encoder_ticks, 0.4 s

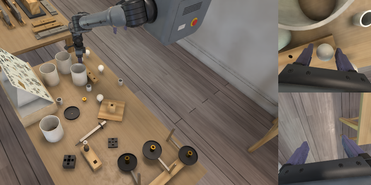R joints 21 -7 -19 77 3 -99 17, 529 -71 200, 0 0 -100, 0 100 0, 94. L joints 60 26 -102 44 -54 -2 -9, 527 304 59, -1 0 -100, 86 -51 -1, 63. Torso joints 561. Base. Camera -572 801 1145, 42 -48 -77, -64 -76 12
2290,1966,1830,2920,2083,921,2246,94,2726,2340,891,2553,1435,2024,1940,63,561,0,0,2048

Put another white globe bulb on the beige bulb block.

2290,1966,1830,2921,2083,920,2246,94,2769,2456,942,2826,1353,1920,2071,68,561,0,0,2048
